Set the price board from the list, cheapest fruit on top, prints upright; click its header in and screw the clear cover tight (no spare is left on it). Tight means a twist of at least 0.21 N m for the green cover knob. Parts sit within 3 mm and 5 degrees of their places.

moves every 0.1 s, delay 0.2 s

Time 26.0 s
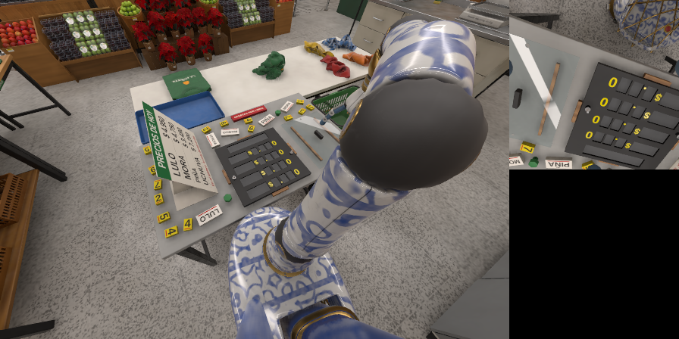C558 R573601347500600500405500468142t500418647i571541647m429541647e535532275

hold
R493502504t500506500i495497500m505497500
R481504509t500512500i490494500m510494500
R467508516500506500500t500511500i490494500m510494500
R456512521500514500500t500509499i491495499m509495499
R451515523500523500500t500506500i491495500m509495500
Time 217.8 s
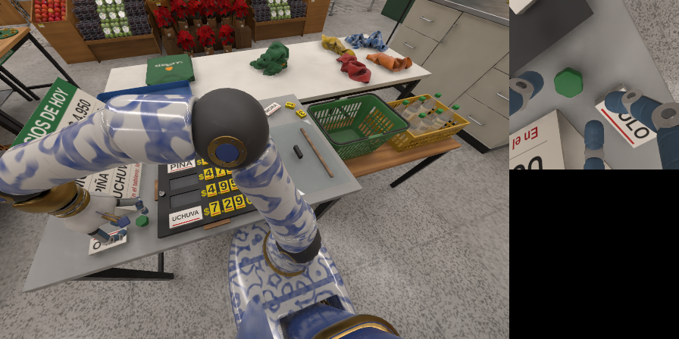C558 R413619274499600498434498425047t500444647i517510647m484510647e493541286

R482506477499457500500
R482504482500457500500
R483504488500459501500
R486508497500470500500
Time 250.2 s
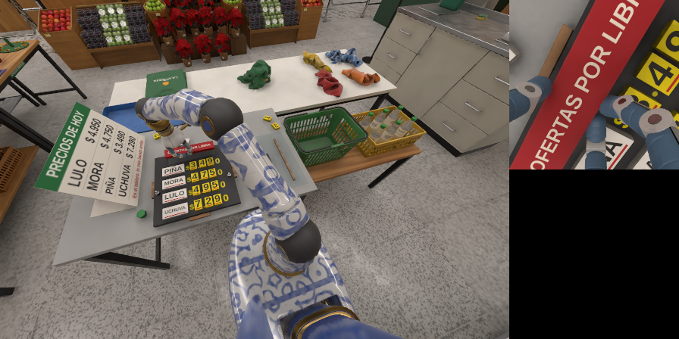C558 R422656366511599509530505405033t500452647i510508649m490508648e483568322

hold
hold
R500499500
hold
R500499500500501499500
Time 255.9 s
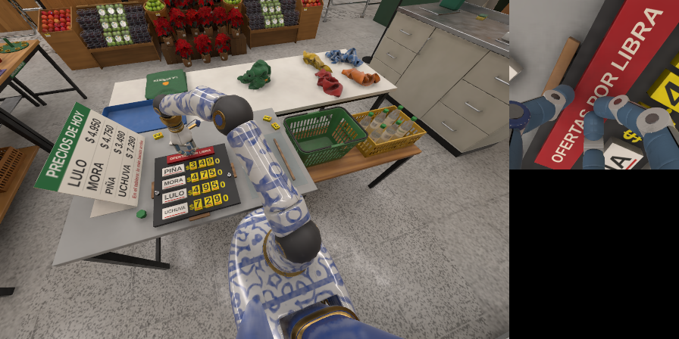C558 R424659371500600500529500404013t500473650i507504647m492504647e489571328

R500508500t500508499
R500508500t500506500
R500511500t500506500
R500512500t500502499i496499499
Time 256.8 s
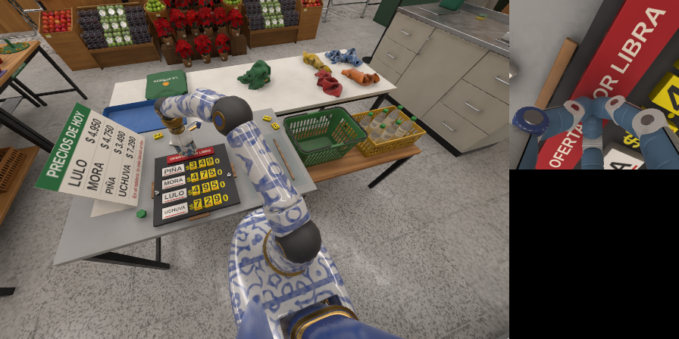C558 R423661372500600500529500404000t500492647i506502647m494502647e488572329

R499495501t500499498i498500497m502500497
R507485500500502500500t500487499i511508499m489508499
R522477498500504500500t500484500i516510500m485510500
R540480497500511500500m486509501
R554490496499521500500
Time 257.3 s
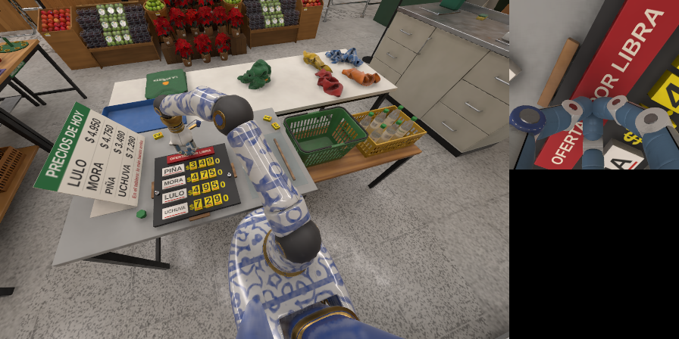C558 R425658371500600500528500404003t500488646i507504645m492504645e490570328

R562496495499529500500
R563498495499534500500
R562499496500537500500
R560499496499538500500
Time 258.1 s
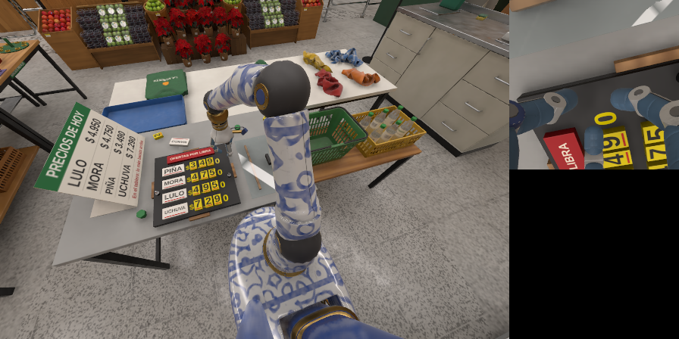C558 R471653369499600500449500414034t500475646i522512647m478512647e514546314

R562500495499533499500
R564501495499528499500
R556506496500520499500
R541513497500511499500
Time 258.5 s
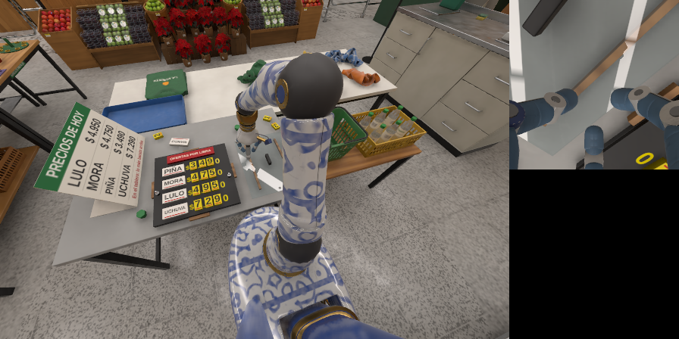C558 R496652367499600500412499452034t500475646i522513647m478512647e523540307

R524514498
R510508499
hold
R500500500500500500500
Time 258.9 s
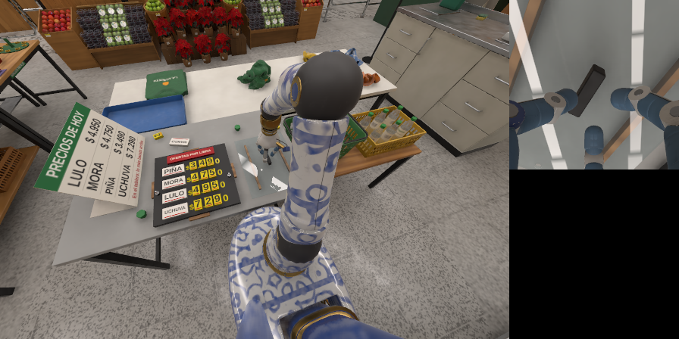C558 R515657366499600500404499470034t500475646i522513647m478512647e528540306

hold
hold
R498503501t500502499i497498499m503498499
R497506502501499499500t500505498i492496497m507496497
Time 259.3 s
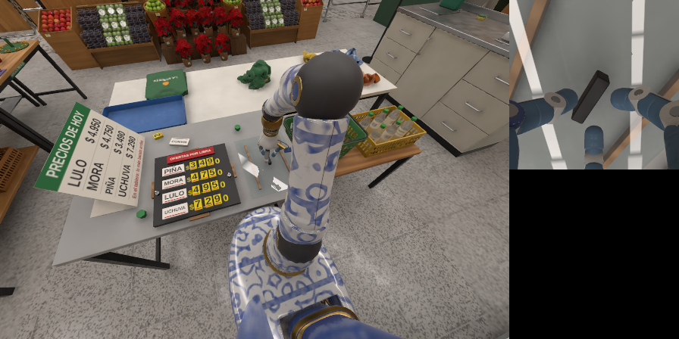C558 R515657366499600500404499470034t500475646i522513647m478512647e528540306

R498509502t500501500i498499499m502499499
R500511500500500500500t500499501i502501501m498501501
R501511500
R500508500
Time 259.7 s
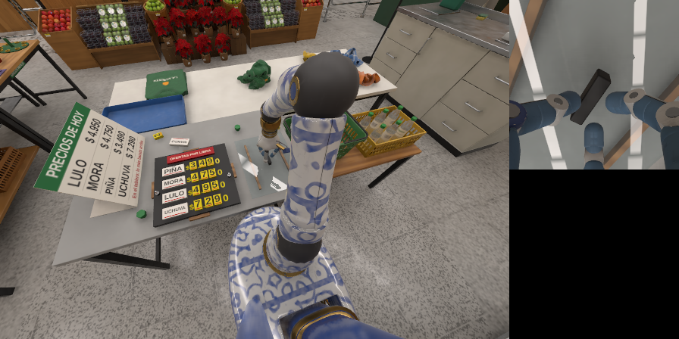C558 R515659367500600500405500469025t500478645i517510645m483510645e527541308

R500504499
R500502499
hold
hold
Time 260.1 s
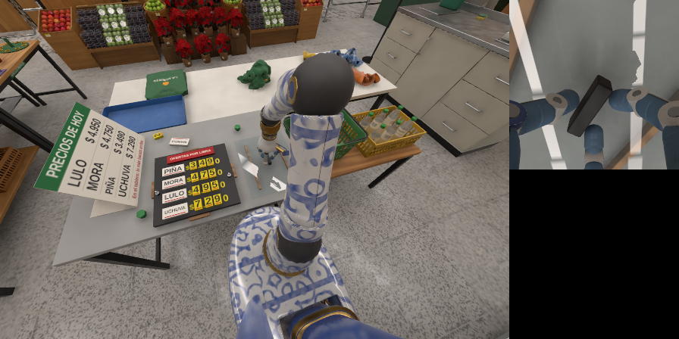C558 R515663366500600500405500470031t500477646i520512647m479512646e527542310

Rt500502500i498499500m502499500
Rt500508500i493496500m507496500
Rt500512500i490494500m510494500
Rt500506500i495497500m506497500
Rt500504497i495497496m505497496
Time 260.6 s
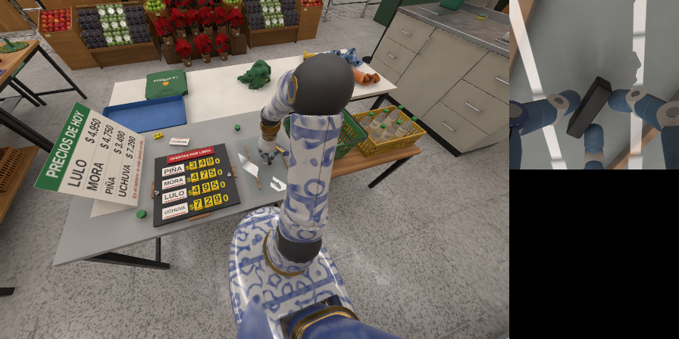C558 R515663366500600500405500470026t500479646i518511647m481511647e527542310

Rt500512492i486491489m513491489
Rt500519488i479486483m520486484
Rt500519488i484487487m516488488
Rt500522488i488487491m512487491
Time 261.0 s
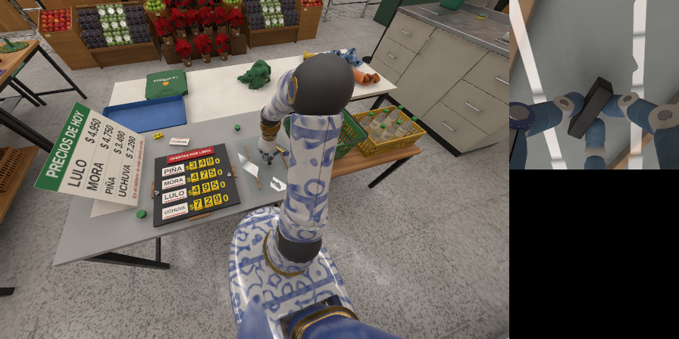C558 R515663366500600500405500470013t500482646i511508644m489508644e527542310

Ri490487492m511487492
Ri490486492m511486492
hold
Ri490485491m510485491
hold
Ri491485491m509485491
hold
R501498501t500522488i492485492m508485491
hold
Rt500522487i493484492m508484491
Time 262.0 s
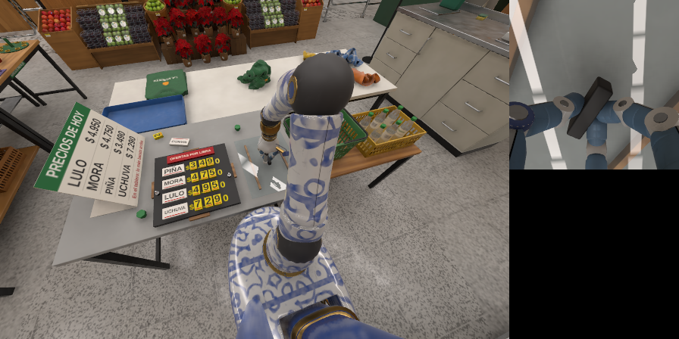C558 R515663366500600500405500470008t500483646i506507642m493507643e527542310

R500499499
Rt500523487i494484492m507484492
R500495500
R500489500
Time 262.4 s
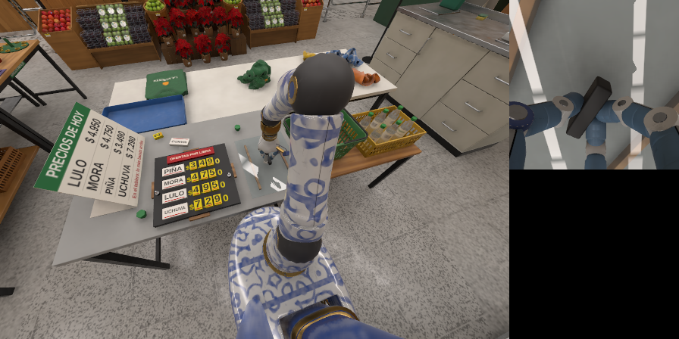C558 R515663366500600500405500470008t500482646i506506643m493506643e527542310

R500482500i495484493m506484492
R500475499
R495472498500501500500t500524486i496484493m505484493
R486472495500502500500
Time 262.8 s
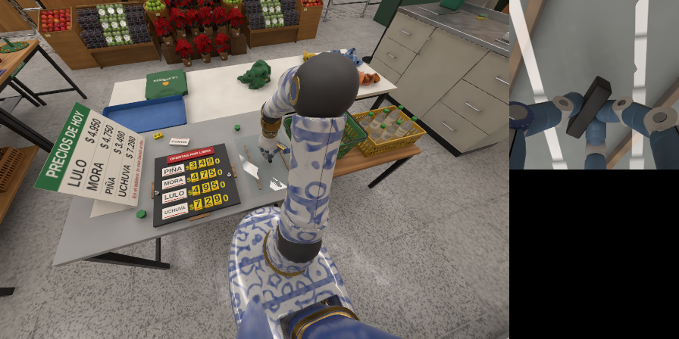C558 R515658366500600500405500470008t500482646i507506643m493506643e527541308

R474476490500507500500
R464483486500514499500i497484494m504484493
R460489483500519500500
R460493484500522500500
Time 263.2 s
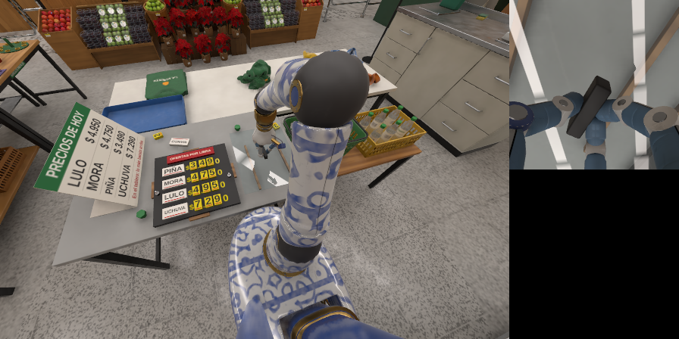C558 R507648363500600500403500477008t500482646i507505643m493506643e526537300

R463495485500524500500
R464497486500525500500
R465498487500525500500
R466498487500525500500
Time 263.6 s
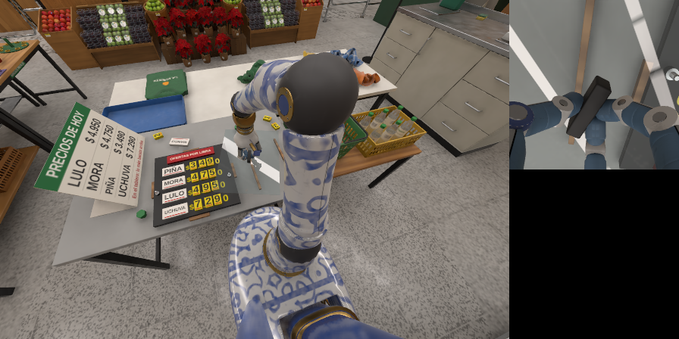C558 R491645356501600500401501510008t500482646i507506643m493506643e521536296

R467498487500526501500
R467498486500526501500
R467499486500526500500t500525485m503484494
R466499487500525500500
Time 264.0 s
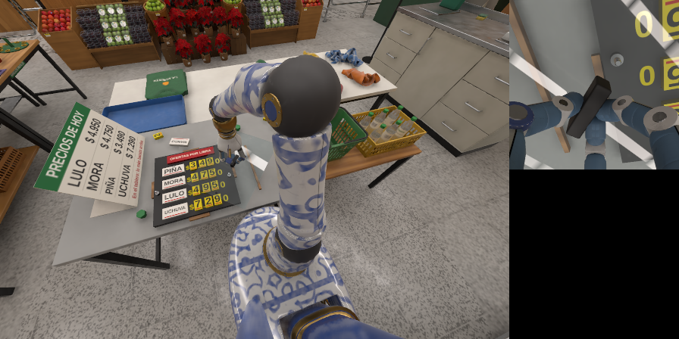C558 R476645350501600500411501546008t500482646i507505643m493506643e516537295

R466499487500525500500
R465499486500525501500
R463500485500524501500
R461502484500524500500
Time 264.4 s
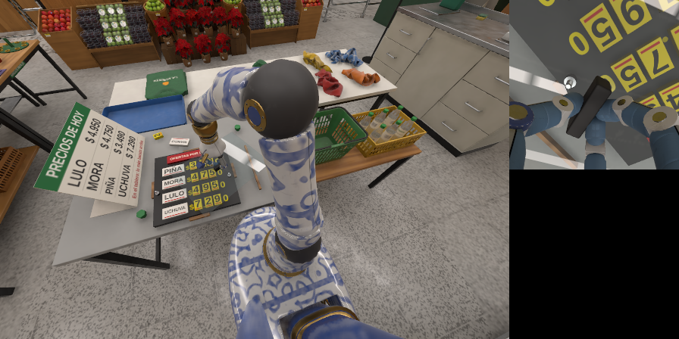C558 R462645344502600499434502575008t500482646i507506643m493506643e510538296

R459504484500522500500
R458508484500518501500
R464513486500512501500
R474517489500506501500e478511502
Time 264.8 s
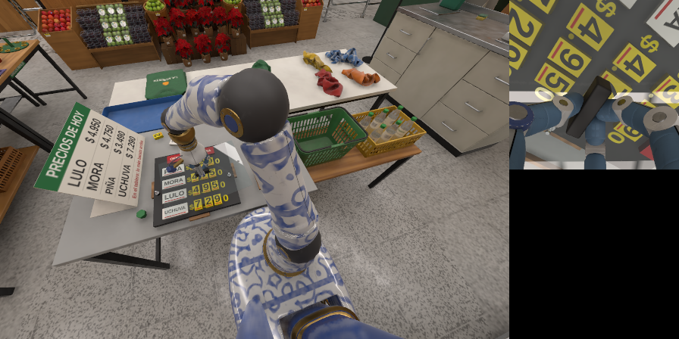C558 R445647337502600498462503593008t500482646i507506643m493506643e502541297

R486515494
R495507498
hold
hold
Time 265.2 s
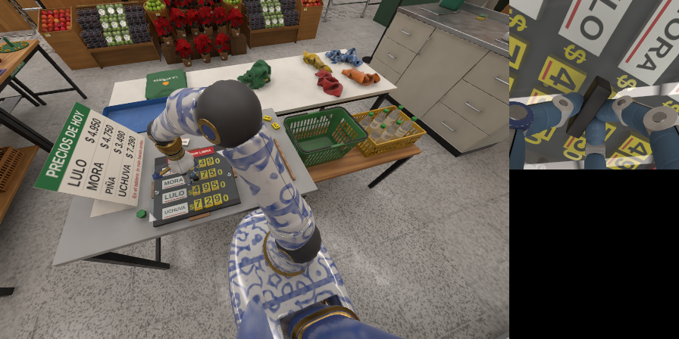C558 R436654333502600498470503595008t500482646i507506643m493506643e493545298

hold
R501500500500500501500
R501502501
R501504501500500501500
R500505500
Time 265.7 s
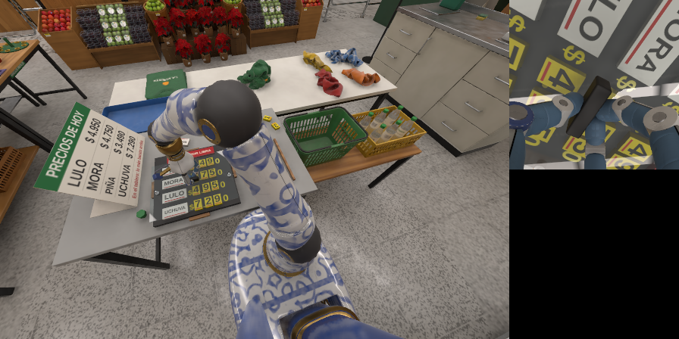C558 R436654333501600498470502595008t500482646i507506643m493506643e493545298

R500506500
R500506500
R500505500
R500503500
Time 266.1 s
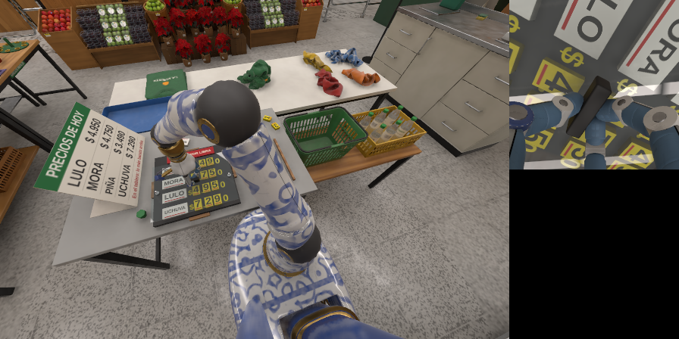C558 R436657334500600498470502595008t500482646i507506643m493506643e492546299

R500501500
hold
hold
R501500500t500520489i496491496m505491495
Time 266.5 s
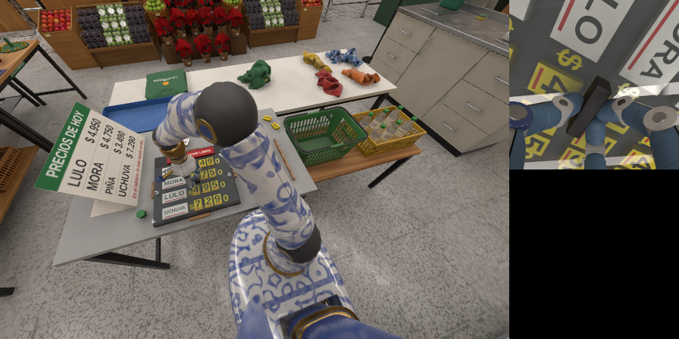C558 R436659334500600498470502595008t500482646i507505643m493506643e491547300

Rt500507497i499496499m501496499
Rt500499500i501500500m499500500
Rt500499500i501500500m498500500
Rt500499500i502501500m498501500
Rt500498499i503501500m497501500
Rt500495499i508503501m492503501
Rt500492500i515506502m486506502
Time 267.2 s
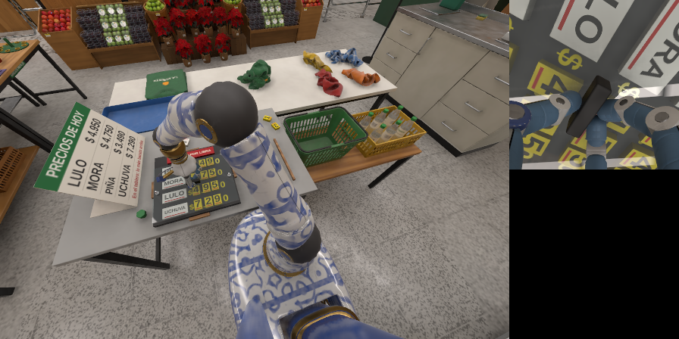C558 R436659334500600498470502595013t500479647i508507643m492507643e491547300

Rt500495501i512505503m488505503
Rt500499500
R500499500t500501500
R500497500
